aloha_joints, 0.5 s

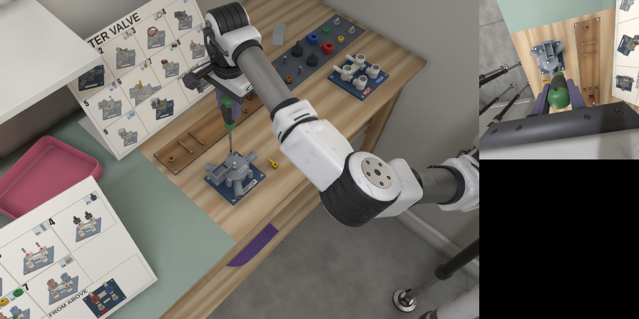R joints -70 114 85 85 67 98 -109, 730 227 227, -1 2 -100, 100 3 -1, 31. Torso joints 613. Base. Camera 299 631 931, 38 -39 -84, -71 -70 0
[-1.228, 1.988, 1.477, 1.484, 1.178, 1.708, -1.896, 0.29, 0.613, 0.000, 0.000, 0.000]

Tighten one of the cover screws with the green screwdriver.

[-1.231, 1.983, 1.484, 1.492, 1.183, 1.698, -1.904, 0.20, 0.613, 0.000, 0.000, 0.000]
